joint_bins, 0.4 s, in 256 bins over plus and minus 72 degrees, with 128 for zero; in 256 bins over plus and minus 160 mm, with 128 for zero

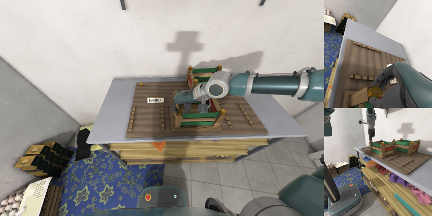R joints 124 56 -133 123 102 -32 -6, 451 -118 966, 1 2 -100, 47 88 2, 18, tips 15 30 124, 24 63 125, 6 64 125, -10 43 56, -22 42 51. Torso joints 674. Base. Camera 129 -30 1392, 63 0 -77, -2 -100 -2

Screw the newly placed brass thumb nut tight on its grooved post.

113 132 148 143 65 100 222 9 128 128 128 128 128 128 128 128 128 128 128 128 128 128 128 128 128 128 128
